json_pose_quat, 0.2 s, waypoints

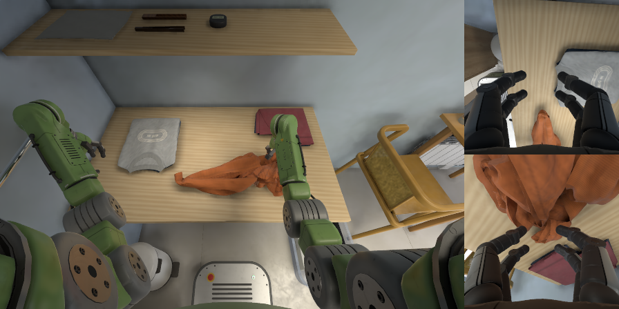R 599 -217 98, 16 -16 -97, 70 71 0, 46, tips 19 -31 146, 18 31 146, -18 30 147, -18 -30 147. L 481 508 230, 6 6 -100, 100 0 6, 50, tips 18 33 146, 18 -33 147, -18 -33 147, -18 33 147. Base. Head 0 56. Camera 105 1 845, 56 0 -83, 0 -100 0
{"right": {"position": [0.599, -0.217, 0.098], "rotation": [0.104, 0.378, 0.919, -0.044], "gripper": 0.046, "thumb": [0.019, -0.031, 0.146], "index": [0.018, 0.031, 0.146], "middle": [-0.018, 0.030, 0.147], "ring": [-0.018, -0.030, 0.147]}, "left": {"position": [0.481, 0.508, 0.230], "rotation": [0.003, 0.706, 0.707, 0.042], "gripper": 0.050, "thumb": [0.018, 0.033, 0.146], "index": [0.018, -0.033, 0.147], "middle": [-0.018, -0.033, 0.147], "ring": [-0.018, 0.033, 0.147]}, "base": [0.000, 0.000, 0.000], "head": [-0.001, 0.978]}

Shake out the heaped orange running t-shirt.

{"right": {"position": [0.599, -0.217, 0.070], "rotation": [0.113, 0.378, 0.918, -0.045], "thumb": [0.019, -0.032, 0.146], "middle": [-0.018, 0.031, 0.147], "ring": [-0.018, -0.031, 0.147]}}
